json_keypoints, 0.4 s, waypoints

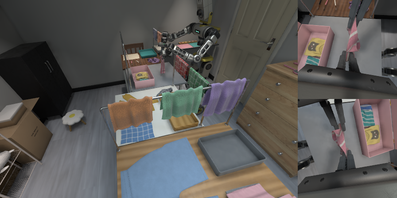R 539 2 1043, 26 24 -93, 96 -1 27, 2. L 542 88 1013, 17 -61 -77, -97 0 -22, 10. Base. Camera 971 1453 1583, -12 -76 -64, -98 21 -6
{"right": {"points": [507.5, -27.2, 1155.4, 528.4, 1.8, 1040.3, 549.8, 1.6, 1046.3]}, "left": {"points": [520.8, 161.5, 1105.3, 527.2, 88.1, 1009.4, 556.5, 87.9, 1016.2]}, "base": [0.0, 0.0, 0.000]}

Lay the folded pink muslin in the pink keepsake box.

{"right": {"points": [507.6, -27.5, 1155.4, 528.0, 1.6, 1040.2, 550.4, 1.4, 1046.4]}, "left": {"points": [520.8, 161.6, 1105.2, 501.6, 88.4, 1003.4, 582.1, 88.0, 1021.9]}, "base": [0.2, 0.0, 0.000]}
